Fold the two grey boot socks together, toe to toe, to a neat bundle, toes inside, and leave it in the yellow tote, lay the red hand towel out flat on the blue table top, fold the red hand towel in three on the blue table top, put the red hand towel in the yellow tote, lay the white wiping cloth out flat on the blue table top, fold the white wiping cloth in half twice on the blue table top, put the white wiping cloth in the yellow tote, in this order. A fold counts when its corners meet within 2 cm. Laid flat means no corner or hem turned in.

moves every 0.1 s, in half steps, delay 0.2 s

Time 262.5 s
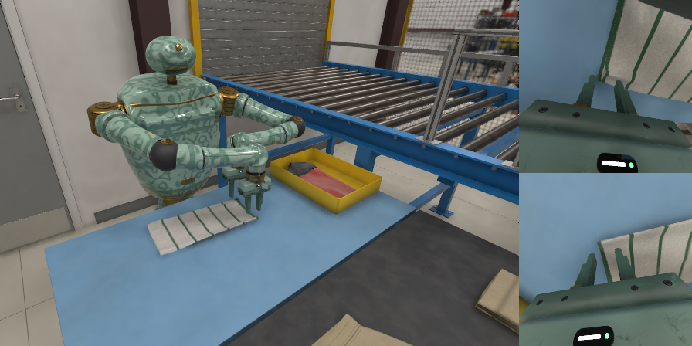C528 R500657472497600498417496444034e436591445 L482658499494600496418493443034e541600547

R505512490 L498510504
R503510492 L500510503502504496500
R502504496 L500506503
R500500497499500501500
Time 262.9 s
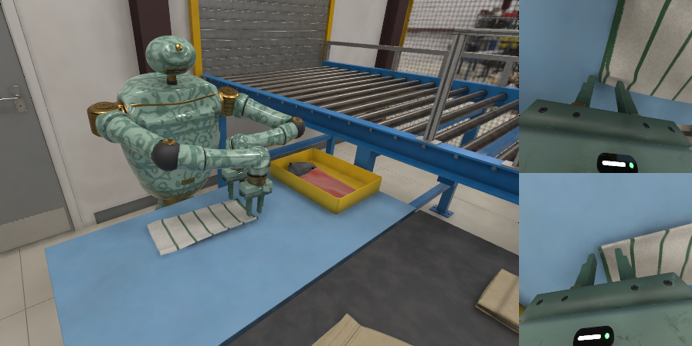C528 R501659470495600497417494445034e437591447 L482660500496600497417495444037e540601547

hold
hold
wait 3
R499502501 L500502500
R499516501501500499500 L500516500
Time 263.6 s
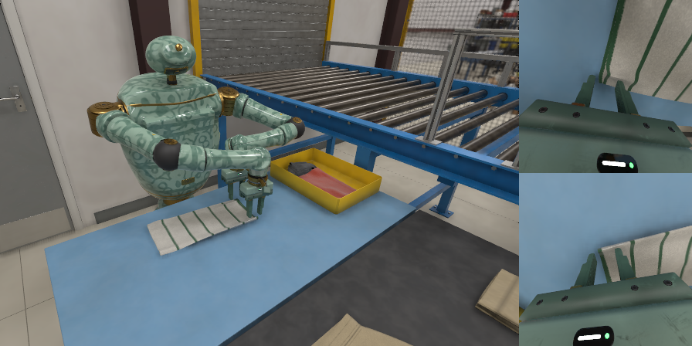C528 R501659470494600496417493445034e438591448 L482660500497600497416496445037e540601546

R500530500503500497500 L499530501
R500532500 L499532501500498503500
R500526500 L500526500
R499510501 L501522501
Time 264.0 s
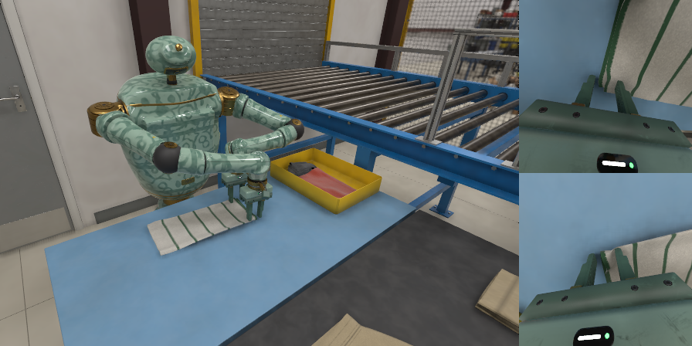C528 R501664470495600497417494445034e437594448 L482665500496600497417496445037e540603547

R499508501 L501516501501500499500
R499506501 L501512501
R499506501499500501492 L501508501501500499490
R500506503 L503508503
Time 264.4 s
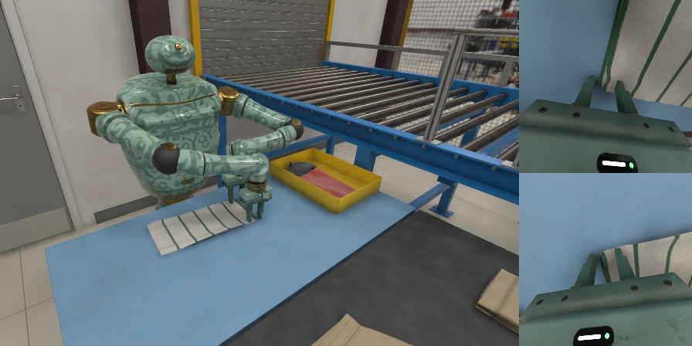C528 R502665470496600497417495445034e437595448 L482665500496600497417495445037e540604548

R503506503500500503485 L504506504500500500484
R503506503498500504500 L505506506
R504506504497500503491 L507506505500498503490
R506506503497500503500 L507506505
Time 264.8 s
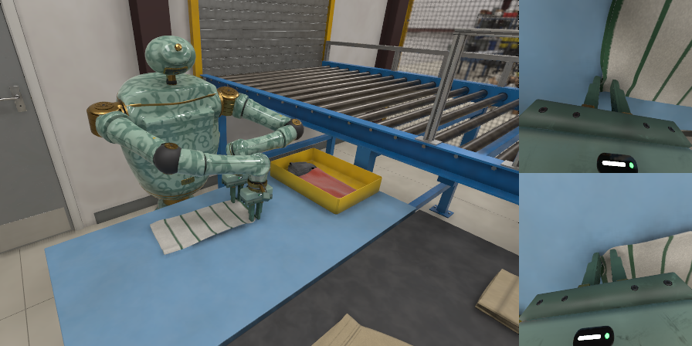C528 R502665470495600497417494445018e438595449 L482665500495600496417494445019e540604548

R506506503 L507508505499500501494
R506506503 L507506505500500500494
R504506504 L505506506
R503506503
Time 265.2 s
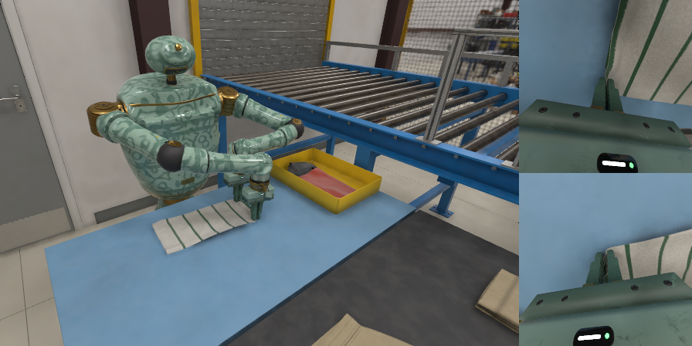C528 R503665471493600495417492445009e439594451 L483665501494600495417492445003e540604551

hold
L503506503
hold
R506504503503500497500 L505504506503500497500
R519488515512500483500 L519488515513500482500
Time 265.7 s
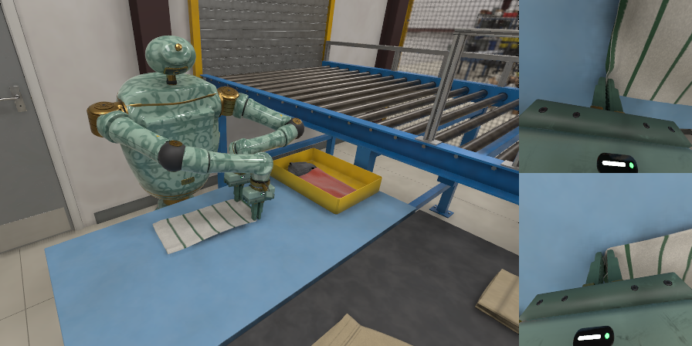C528 R503665471493600495417492445009e440594452 L483665501494600495417492445003e541604552

R534470525523500465500 L536468524524500467500
R540456528529500457495 L541454527527500459500
R537454525527500461500 L537454528527500459500
R523472516516500477500 L525470518518500475500
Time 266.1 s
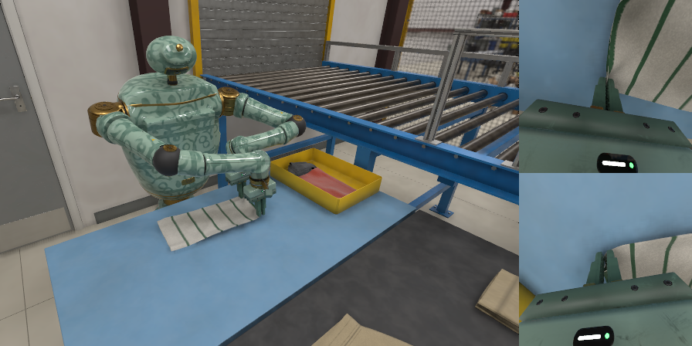C528 R509660474510599507417512445005e437596448 L489660505510599506417512445003e541598546

R510490507
L501498501503500497500
R499500501501500499500
hold
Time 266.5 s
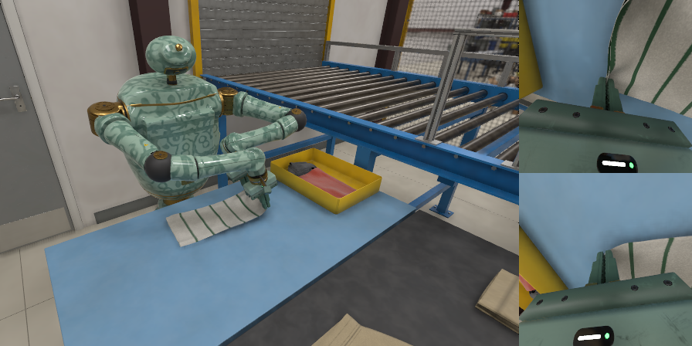C528 R513656477524596516420529447003e432599443 L493656508525596516420529447003e539590537

hold
hold
hold
hold
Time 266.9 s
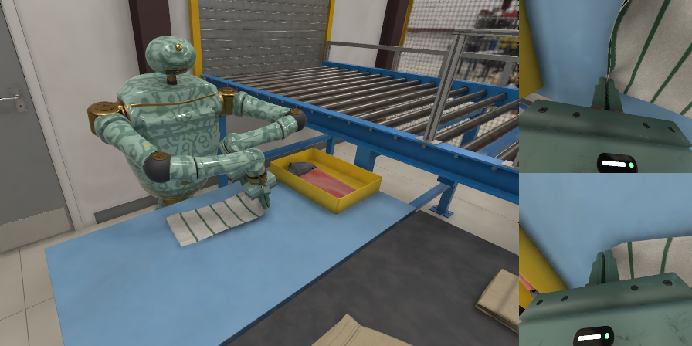C528 R513656477524596517420530448003e432599442 L493656507525595517421530447003e539590536

L499500501
R497498500 L497500503
hold
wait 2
R474474486497500503500 L472474485497500503500
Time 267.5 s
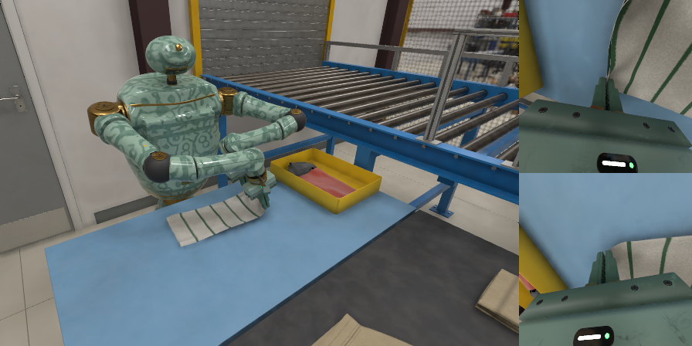C528 R512655477524596517420529447003e432599442 L493656508525595517421530447003e539590536

R446446468494500505500 L446446468495500507500
R425430455494500508500 L428430458494500508500
R418424453497500511500 L422422455494500508500
R417420452495500513500 L420420454494500511500
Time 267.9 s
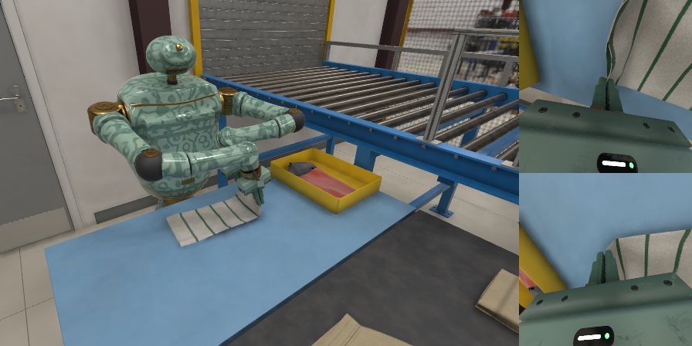C528 R505648472522596514420526447003e428595437 L485648503522596514420526447003e537588531

R416422450492500512500 L417424452494502511500
R409440446492500512500 L411442448494502511500
R402468441494500514500 L404468444492500512500
R403514443494500514500 L406514445492500512500
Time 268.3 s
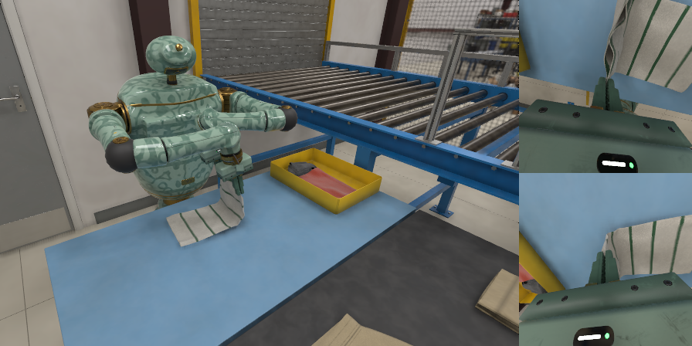C528 R487631462516598509418518446003e416582425 L467631492515598509417518446003e527582516

R411554448492500512500 L413558447492500512500
R417578452492500512500 L421580450491500511500e442576467
R422582455492500512500 L425584455491500511500
R435572462494500508500 L434576461493502510500
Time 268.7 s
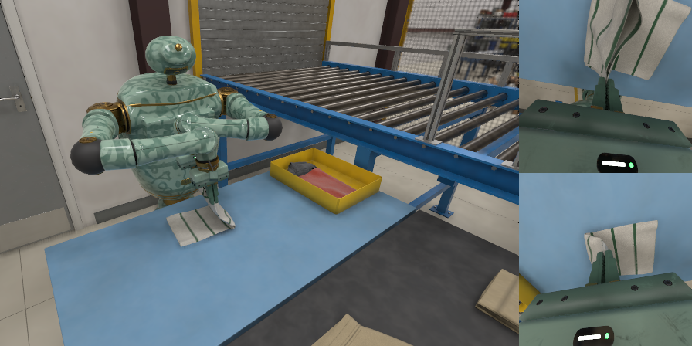C528 R466637449507600504417508445003e399579417 L447637480506600505416508446003e513586503

R449556471495500507500 L450560470493502507500
R469532485 L472534485e480518496
hold
L500502500
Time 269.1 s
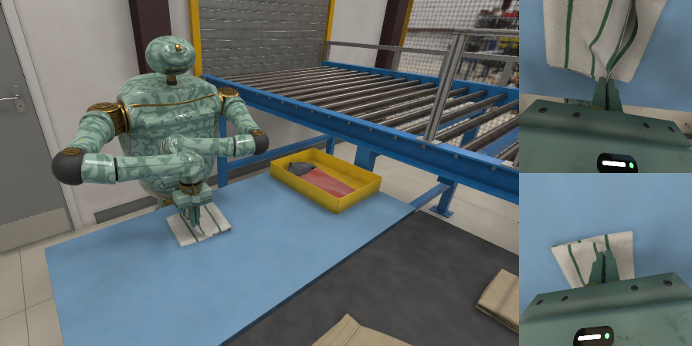C528 R453652441501600500416501445003e388586414 L434651473501600501416501446003e502600499

L500502500499500501500
R500500500
hold
hold
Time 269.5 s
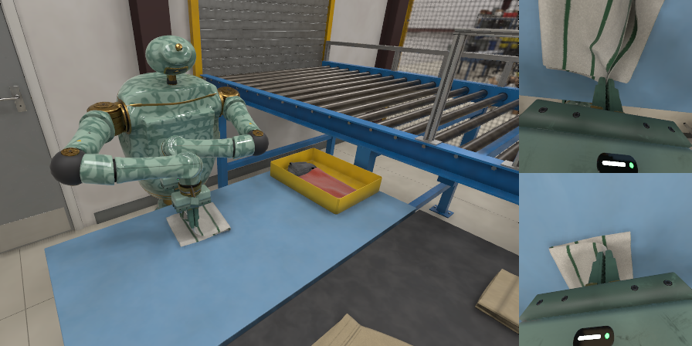C528 R453652441500600500416500445003e387586414 L434652472500600500416500446003e501600499

R499500501 L497500500
R490508495 L489510494
R481520488499502501500 L479520489
R474526486 L472526485
R472528485 L471530483
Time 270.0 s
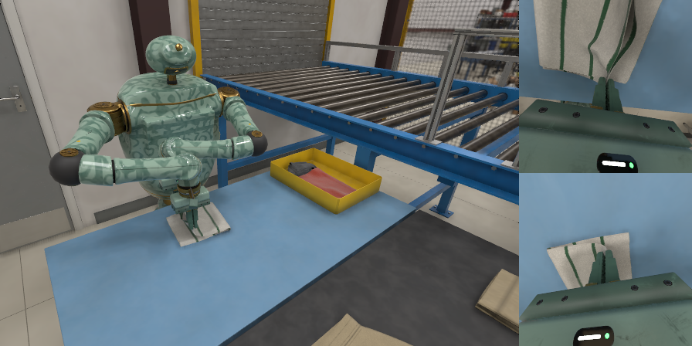C528 R452654441500600500416500445003e386587414 L432654471500600500416500446003e500601498

R476526486 L474528483499498501500
R479520489500500500510 L478520488499498501510
R489510494 L489510494
hold
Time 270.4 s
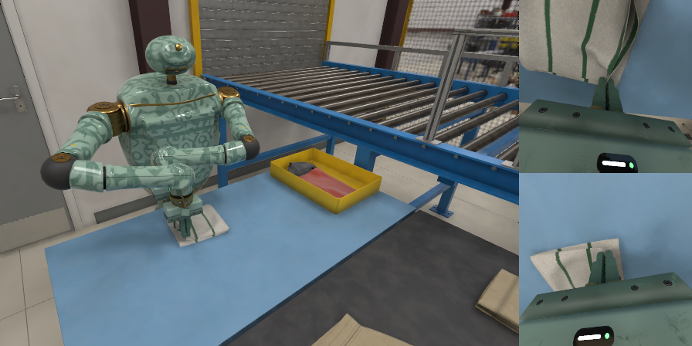C528 R446660437500600500416500446003e380589413 L426660468500600500416500445005e493604497

hold
R499498501500500500515 L499500501500500500515
R492498497 L492498497
R486496494500500500506 L488496492500500500506
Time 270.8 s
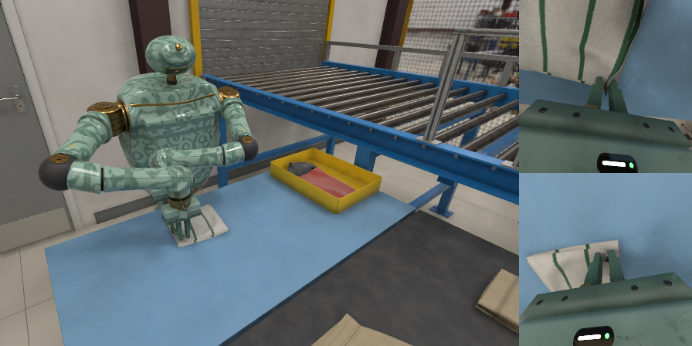C528 R445661437500600500416500446026e379590413 L426661467499600500416499445026e492605497

R483496491 L483496491
R486498491 L485498492
R492498494 L492498497
L497498500
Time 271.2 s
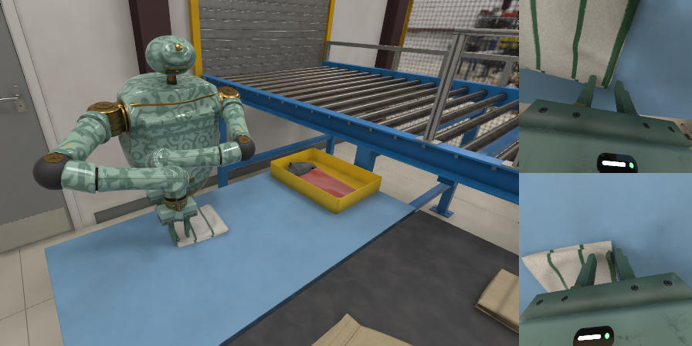C528 R442660435500600500416500446034e376589413 L423660465500600500416499445034e489605496

hold
hold
R503486506506504492511 L507486505506504492511
R505476509510506485500 L512476508509506483500
R503482506506504489500 L508482506506504489500
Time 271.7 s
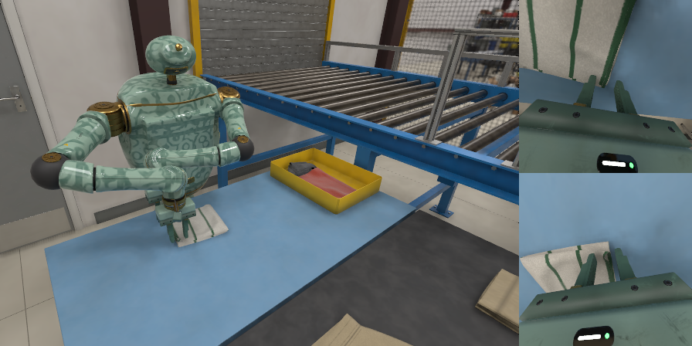C528 R442660435501600500416501446034e373589413 L422660465500600501416501446034e487603494

hold
hold
hold
hold
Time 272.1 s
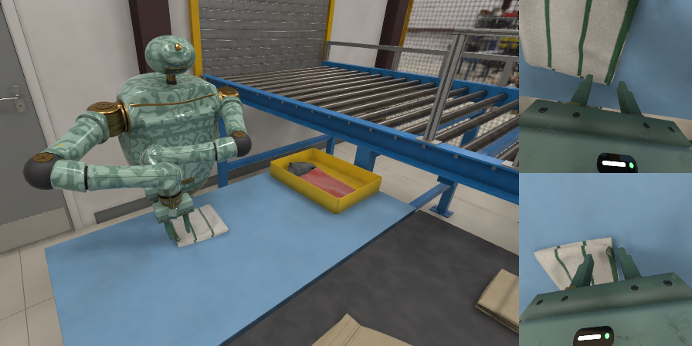C528 R442657435507600504415508449045e370589413 L424657466507600504415508448045e486599493

hold
hold
R500504500 L500504500
R500526500 L500526500500500497500
R501546501501498499500 L501548501
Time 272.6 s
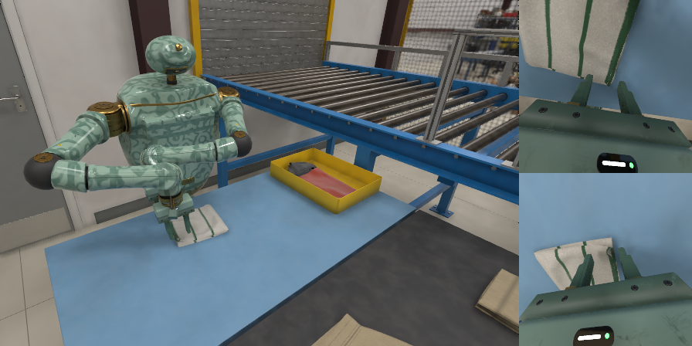C528 R442657435507600504415508449045e370590413 L424657466507600504415508448045e486599493

R501544501 L501544501
R500532503 L500530500
R499514501 L501522501
R499508501 L501516501
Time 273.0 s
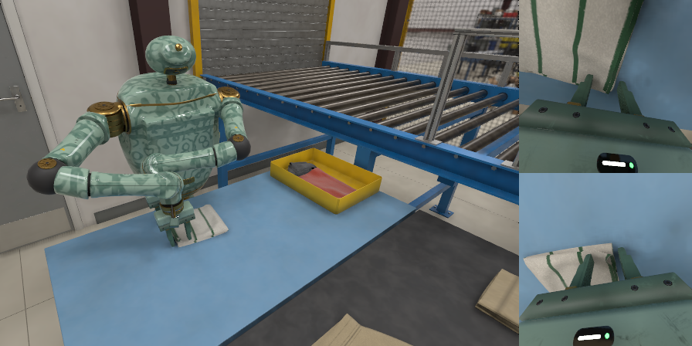C528 R443664435508600505415509448045e371594414 L424664466508600504415509448044e485603494

L501510501
R499506501503500497489 L501508501503500497490
R497506500 L500506500
R497506500503500497478 L499506499502500496479
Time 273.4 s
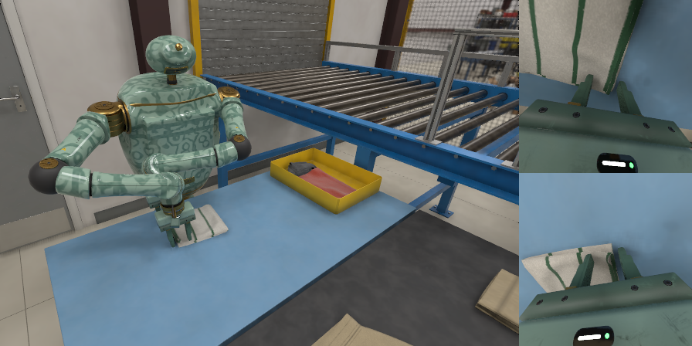C528 R443664435507600504415508448045e371594414 L424665466507600504415508448044e486604494

R497504500503500494500 L497506497503500494500
R496504498505500493490 L497506497505500493490
R494506497505500493490 L494504497502500493490
R494506497504500496493 L496506498502500496492
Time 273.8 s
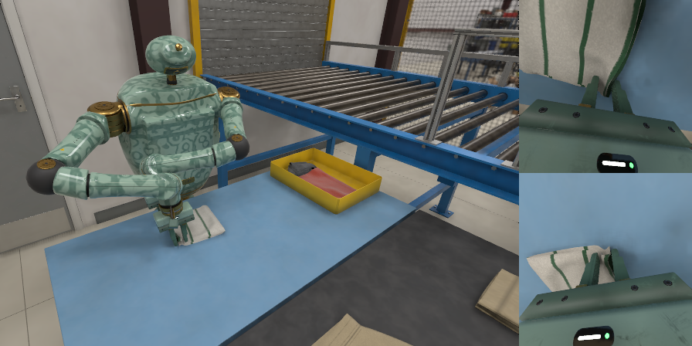C528 R442664435509599505415510448022e369594414 L423665466509599506415511448024e483603493

R493506495501502499493 L496506498501500499492
R493506495500502500494 L496506498500500500494
R493506495499500501494 L496506498500500500495
R494506497499500501494
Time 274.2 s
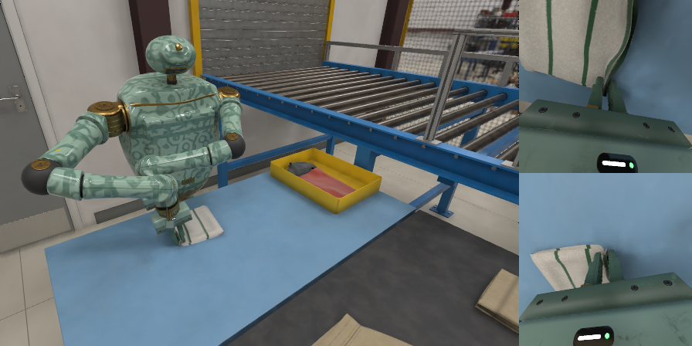C528 R442664435513599508416515448012e366595414 L423664465513599508416515448011e480601492

hold
hold
hold
R494506497
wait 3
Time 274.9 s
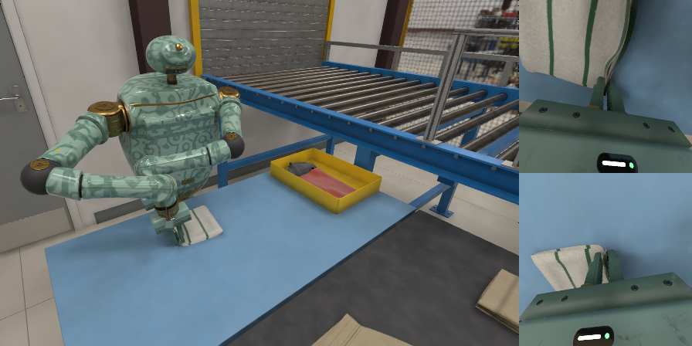C528 R441664435513599508416515448012e365595414 L422664465513599508416515448008e479601492

R504484502 L505486506
R512464508 L515464510
R519450512 L519450512
R518450513 L518452513
R510470507 L511470509
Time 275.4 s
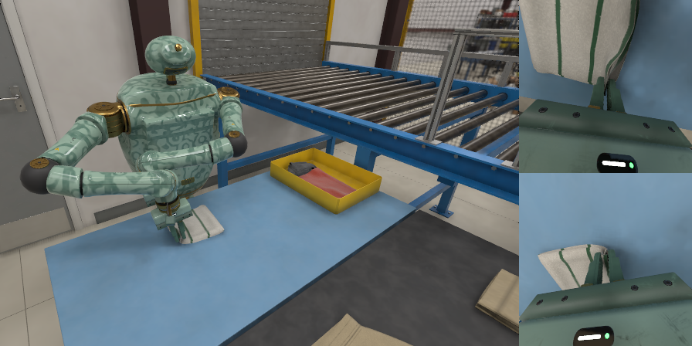C528 R443659435513599507416515448012e366593414 L425659466513599508416515448007e482599492

R503492503
hold
hold
hold
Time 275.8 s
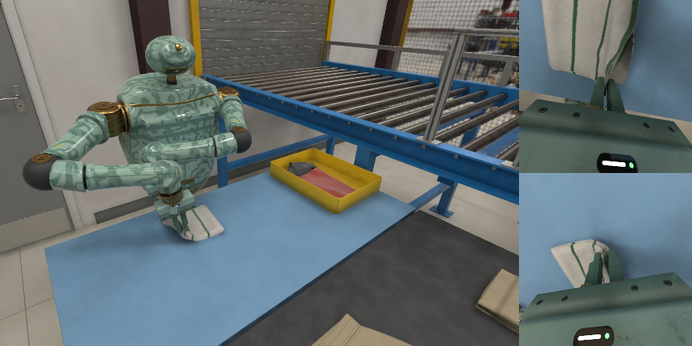C528 R445654437513599508416515448012e369590413 L427654468513599507416515448007e486595492

hold
R501500501 L501500501 B500499500
R507500505 L505500506 B500497500
R511500509 L510500510 B500494500
R514500512 L514500512 B500490500
R516498515 L516500515 B500488500
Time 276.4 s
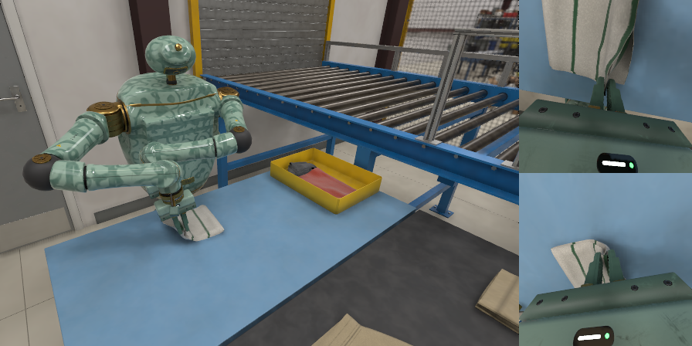C528 R445654437513599508416515448012e369590413 L427654468513599507416515448007e486595492

R518498516 L518500516 B500487500
R519500515 L521498516 B500487500
R516500515 L518498513 B500489500
R515500513 L514500512 B500491499
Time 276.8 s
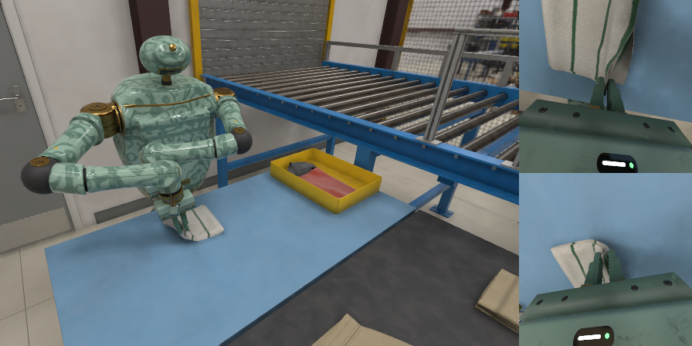C528 R445654437513599508416515448012e370591410 L426654468513599507416515448007e487595490

R511498512 L510500510 B500493499
L505500506 B500496500
hold
R501500501
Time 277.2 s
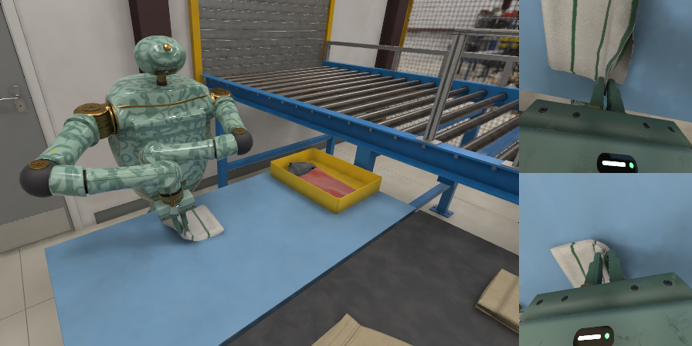C528 R445654437513599508415515449012e371592408 L426654467513599507416515448007e487595489

hold
hold
hold
R494512497 L494514497
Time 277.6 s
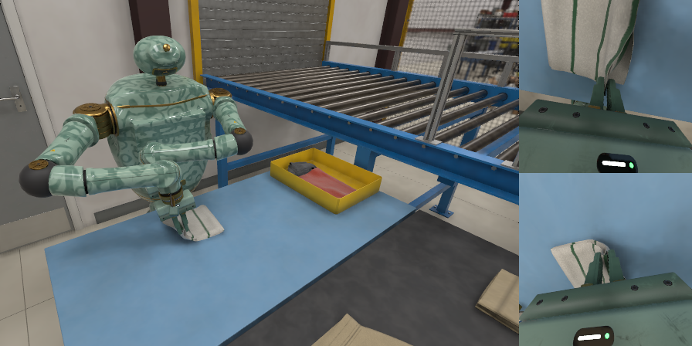C528 R445654437513599508416515449012e371592407 L426654467513599508416515448007e487595488

R488524492 L488530492
R483530491 L483536491
R486526491 L483530491500500500520
R492516497 L483516491
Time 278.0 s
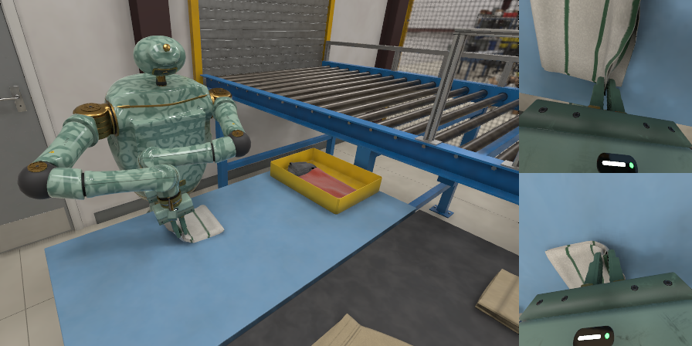C528 R443658436513599508416515448012e369593408 L425659466513599508416515449007e485597488

L479504489499500501533
L481498488
R500498500 L485496492
L492498497
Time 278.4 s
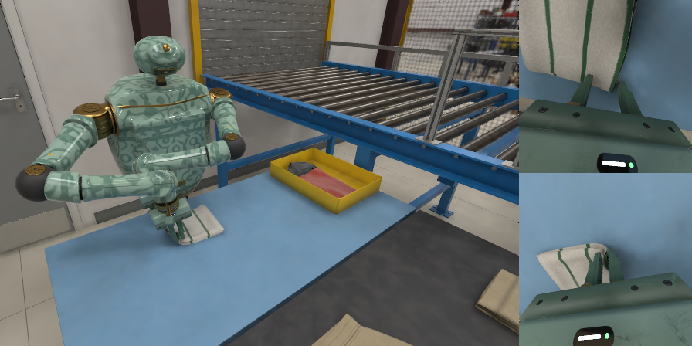C528 R442661435513599508416515449012e367595408 L421662464513599508416515449045e481600487

hold
hold
hold
L504504504497500503500
L507508507496502504500
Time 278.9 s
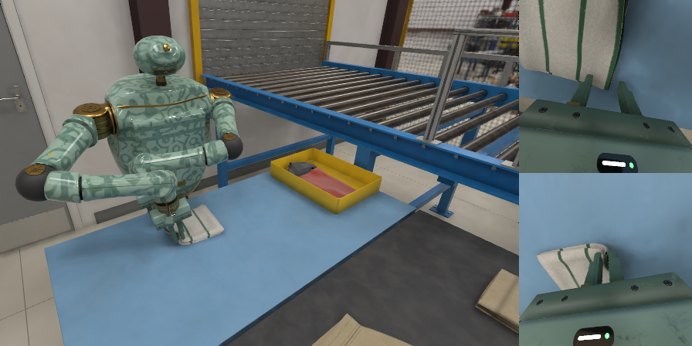C528 R442661435513599508416515449012e367595408 L419662463512599508416515448045e479599487

L505512506498502504500
L501516501500500503500
L499522501
L501524501
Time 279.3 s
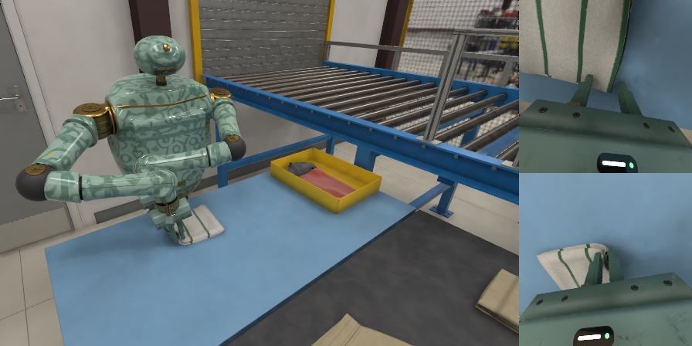C528 R442661435513599508416515449012e367595408 L420664464510599506415511449045e481601488

L501522501
L503514503502500496490
L505510506
L510508507503500494479
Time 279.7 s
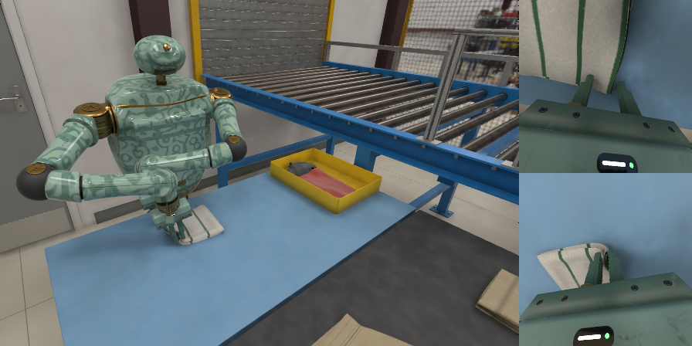C528 R442661435512599507416515448012e367595408 L420664464508600504415509449044e482602489

L515506510506500492500
L514506509506500489490
L512506508506498489490
L512506508505500493493
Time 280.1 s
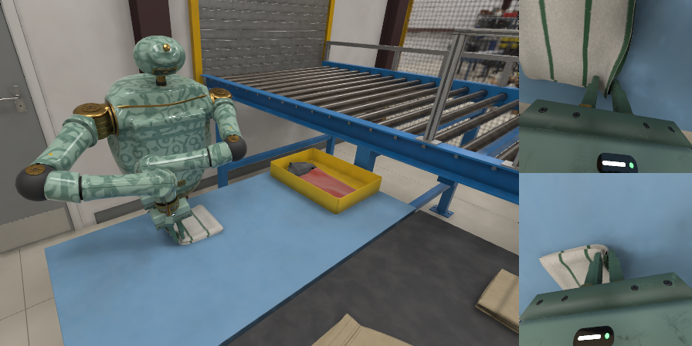C528 R442661435513599508416515449012e367595408 L422665465512599507415514449015e482602488

L514506509502500496493
L515506508500500497495
L510506505501500499495
L504506502501500499495
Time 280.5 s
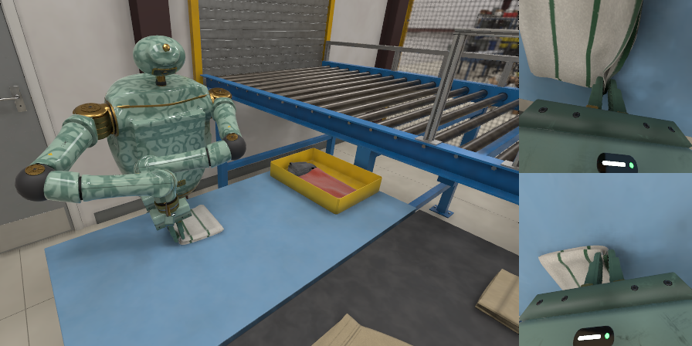C528 R442661435513599508416515449012e367595408 L424664466516598509416518449011e481600488

L503506503500500500495
L503506503
hold
hold
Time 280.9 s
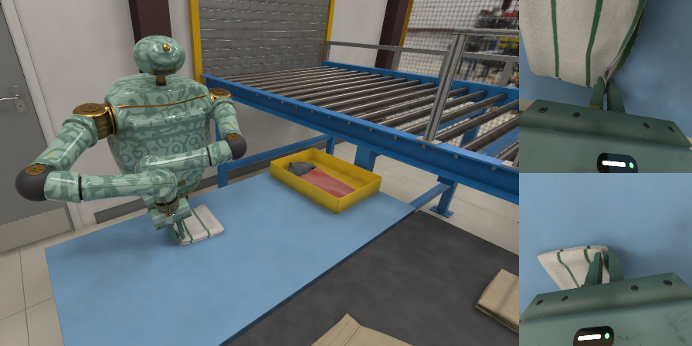C528 R442661435513599508416515449012e367595408 L424664467516598509416518449008e482600488

R507480505 L510486505
R514462509 L518468511
R518454513 L519458512
R515456513 L517458512
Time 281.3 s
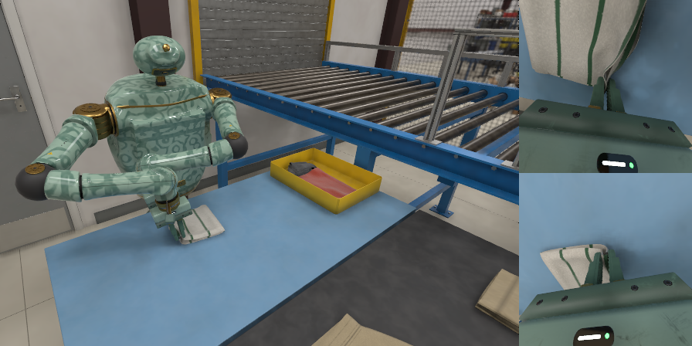C528 R443658435513599507415515449012e368594408 L425662467516598509416518449007e483599488

R508474506 L508474509
R503492503 L503492503
hold
hold
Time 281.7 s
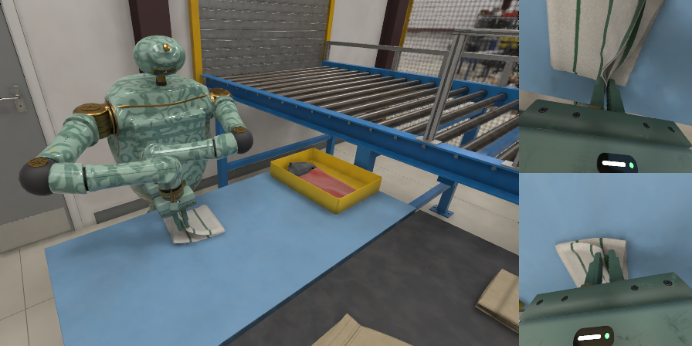C528 R446651437513599508416515449012e371590407 L428655469516598508416518449007e487594488

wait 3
R496510496497500503500 L496508498500500503500
R490524490494500505500 L493516495497500508500
R486532488495500507500 L490520493494500511500
R485534487494500508500 L490520493494500511500
